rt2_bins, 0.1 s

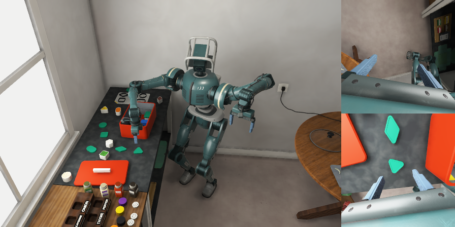R 560 -161 120, 0 -1 -100, -81 -58 1, 76. L 346 469 367, 0 0 -100, 0 -100 0, 110. Base. Camera 1560 914 1351, -64 -50 -58, -60 80 -2

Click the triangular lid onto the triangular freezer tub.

0 129 129 116 129 129 130 78 128 128 128 128 128 128 0 128 128 128
